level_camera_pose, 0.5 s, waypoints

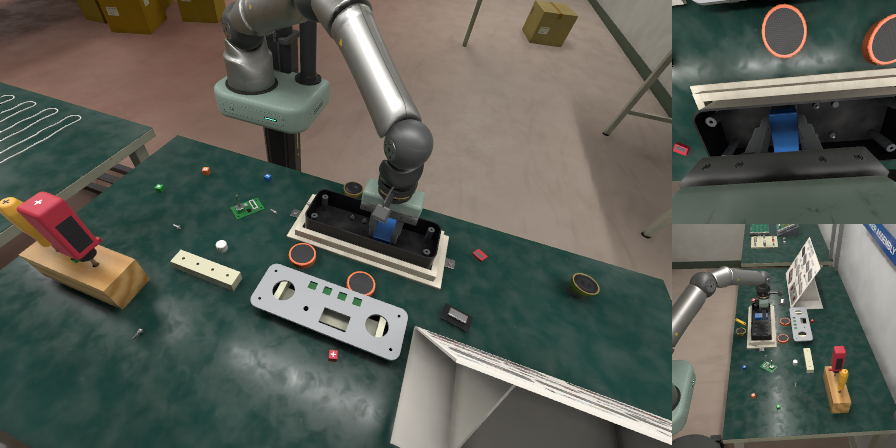R 135 504 417, 1 100 0, -94 0 35, 37. Base. Camera 550, 5 76 65, 100 -6 0
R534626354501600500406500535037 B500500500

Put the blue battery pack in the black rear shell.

R534629354501600500406500535027
